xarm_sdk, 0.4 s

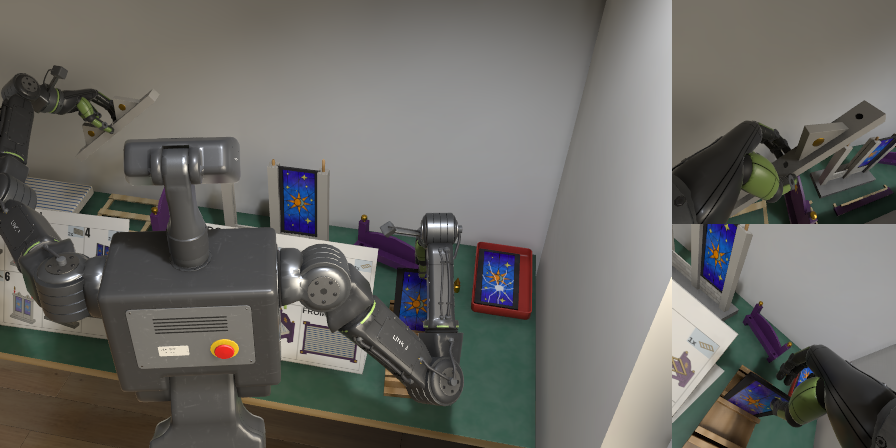R 313 -461 239, -1 2 -100, 99 -17 -1, 26, tips 15 26 124, 23 67 125, 6 67 125, -10 41 66, -21 39 59. L 659 252 419, -14 -66 -74, -97 23 -2, 26, tips 15 -28 124, 24 -69 125, 7 -69 125, -10 -37 59, -21 -40 52. Base. Camera -905 -167 1385, 77 -6 -64, -7 -100 1
right.set_servo_cartesian([313.2, -460.8, 238.9, -179.3, -0.8, 80.3])
right.set_gripper_position(231)
right.move_thumb(14.6, 26.2, 124.4)
right.move_index(23.5, 67.3, 124.9)
right.move_middle(6.3, 67.3, 125.1)
right.move_ring(-9.8, 40.5, 65.9)
right.move_little(-21.2, 38.6, 59.1)
left.set_servo_cartesian([658.6, 251.6, 419.2, -178.3, -42.2, -104.6])
left.set_gripper_position(229)
left.move_thumb(14.8, -27.7, 124.3)
left.move_index(23.8, -68.5, 125.3)
left.move_middle(6.6, -68.6, 124.9)
left.move_ring(-9.5, -37.4, 58.6)
left.move_little(-21.2, -40.4, 52.5)
base.move(0.0, 0.0, 0.0)

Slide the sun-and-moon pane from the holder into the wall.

right.set_servo_cartesian([312.7, -460.1, 228.7, -179.4, -0.8, 80.3])
right.set_gripper_position(219)
right.move_thumb(14.7, 29.2, 124.3)
right.move_index(23.5, 65.8, 124.9)
right.move_middle(6.3, 64.8, 125.1)
right.move_little(-21.0, 38.6, 59.3)
left.set_servo_cartesian([658.3, 251.7, 419.8, -178.3, -42.2, -104.6])
left.set_gripper_position(100)
left.move_thumb(18.2, -60.3, 111.6)
left.move_index(21.7, -51.6, 120.1)
left.move_middle(5.8, -53.0, 118.9)
left.move_ring(-9.7, -37.3, 58.5)
left.move_little(-20.8, -40.5, 52.4)
